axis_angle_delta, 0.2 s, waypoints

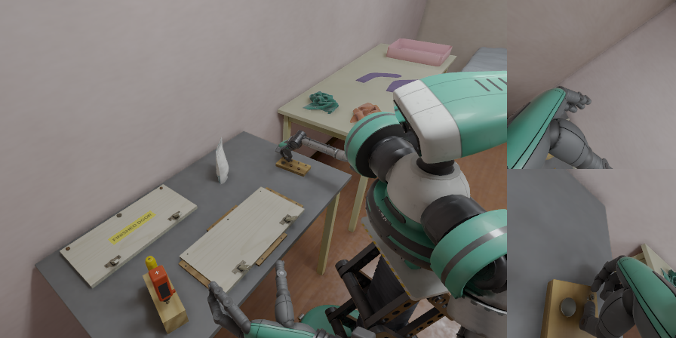R 117 -779 17, -13 -10 -99, 29 -95 6, 7, tips 17 31 106, 18 63 108, 6 44 74, -10 40 66, -21 39 60. L 488 173 508, 14 -99 8, -99 -14 1, 96, tips 15 12 123, 21 -106 124, 4 -106 125, -13 -107 122, -28 -104 102. Base. Camera 530 468 970, -15 -77 -61, -98 21 -3

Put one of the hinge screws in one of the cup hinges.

right position: 0.0 0.0 -0.1; gripper: 0.1; thumb: 0.0 0.4 0.0; index: 0.0 -0.9 0.0; middle: 0.0 0.0 0.0; ring: 0.0 0.0 0.0; little: 0.0 0.0 0.0
left position: 0.0 0.0 0.0; rotation: 0.65 -0.47 0.60 0.2
base: 0.1 0.0 0.0
